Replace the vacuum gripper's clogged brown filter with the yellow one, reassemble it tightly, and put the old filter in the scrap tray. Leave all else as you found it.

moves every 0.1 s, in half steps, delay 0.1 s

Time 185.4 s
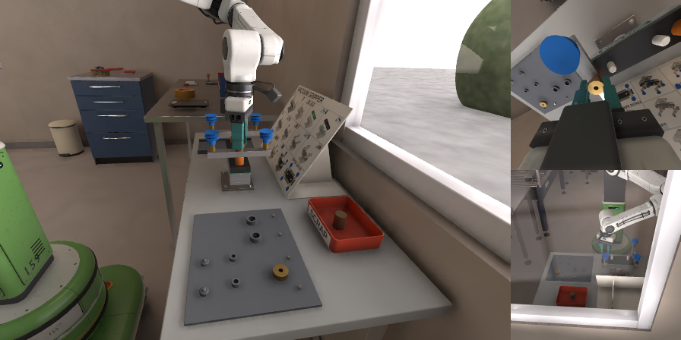C527 R492560405500600500536500593029e471468478

R500502500500564500507
R500502500500524500500
R500502500500504500500
R500500500500494500500
R500498500500456500500
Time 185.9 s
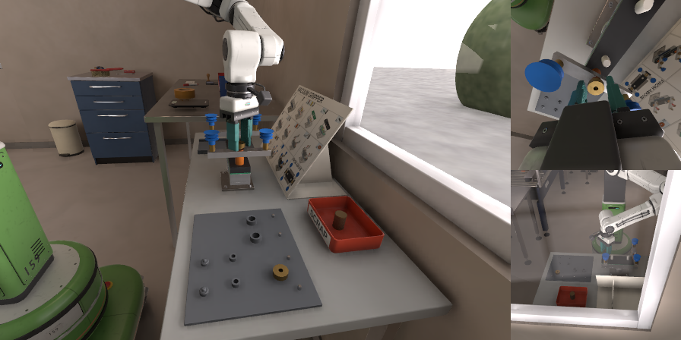C527 R492560405500600500560500580036e472467477

R500498500500416500500
R498498500500396500500
R498500500500392500500
R500500500500392500500
R500500500500392500500
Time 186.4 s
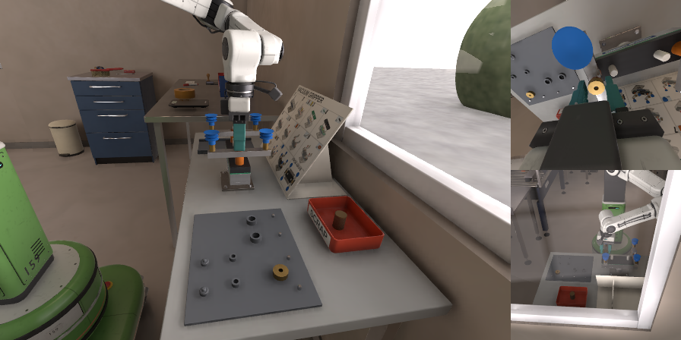C527 R492560405500600499476501597036e465478480

R500500500500392500500
R500500500500392500500
R500500500502394500500
R500500500502394500500
R500500500500392498500
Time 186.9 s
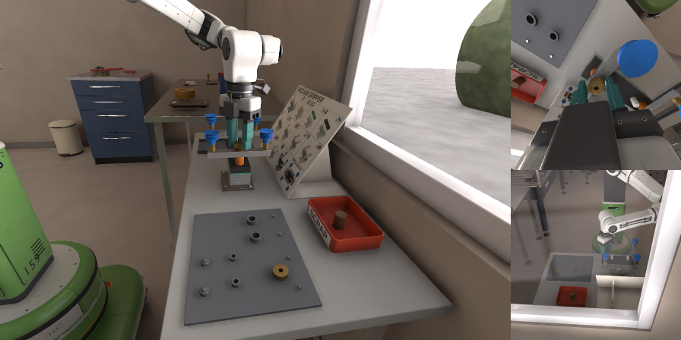C527 R492560405500600500406500534036e458491479

R498500500500392498500
R498498500500392500500
R500498500500392500500
R500500500500392500500
R500500500500394500500e479538483
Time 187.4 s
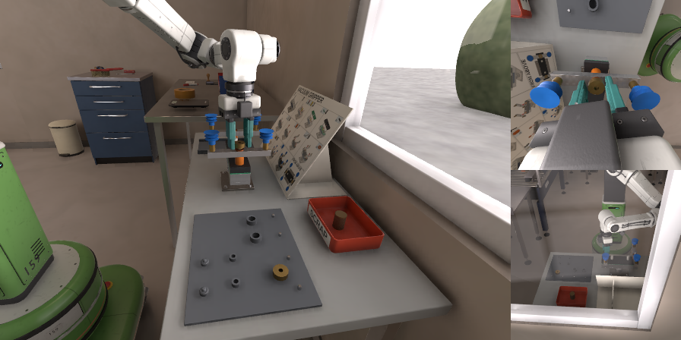C527 R492560405500600500420500440036e449507475

R500500500500394500500e492518490
R500500500502392500500e500504498
R498500500500392500500e502498498
R498498500500392500500e502496500
R500498500500392500500e500502500
